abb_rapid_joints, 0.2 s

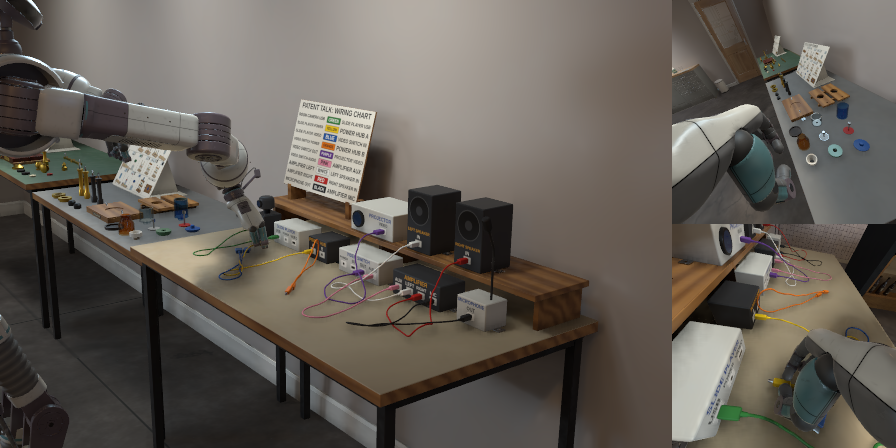R joints 95 9 -109 67 -114 88 -2, 803 -2 821, 36 13 -92, -23 -95 -22, 0, tips 25 44 133, 28 71 136, 9 55 78. L joints 123 79 -120 124 -130 95 -38, 569 513 1036, 25 0 -97, 0 -100 0, 11, tips 24 -36 133, 26 -80 135, 8 -54 93. Torso joints 524. Base. Camera -507 -2199 1571, 57 78 -26, 81 -59 0
T_ROB_R: MoveAbsJ [94.6,8.5,-109.5,66.9,-113.9,87.5,-2.3], vmax, fine, tool0;
T_ROB_R: g_MoveTo 0.0;
T_ROB_R: Set_thumb [25.3,44.4,133.1];
T_ROB_R: Set_index [27.5,71.1,135.6];
T_ROB_R: Set_middle [8.9,55.4,78.4];
T_ROB_L: MoveAbsJ [122.7,78.5,-120.2,123.5,-129.7,95.2,-38.0], vmax, fine, tool0;
T_ROB_L: g_MoveTo 11.0;
T_ROB_L: Set_thumb [24.1,-35.8,133.2];
T_ROB_L: Set_index [25.9,-80.2,135.0];
T_ROB_L: Set_middle [8.5,-54.2,93.1];
Set_torso [524.2];
Set_base [0.0,0.0,0.0];

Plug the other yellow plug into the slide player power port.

T_ROB_R: MoveAbsJ [94.6,7.9,-109.3,63.9,-113.6,86.0,-7.0], vmax, fine, tool0;
T_ROB_R: Set_thumb [28.1,69.8,117.3];
T_ROB_R: Set_index [32.5,45.3,117.5];
T_ROB_R: Set_middle [8.9,55.4,78.3];
T_ROB_L: Set_thumb [24.2,-36.0,133.0];
T_ROB_L: Set_index [25.5,-80.5,135.6];
T_ROB_L: Set_middle [8.5,-54.2,93.2];
Set_base [0.0,0.1,0.0];
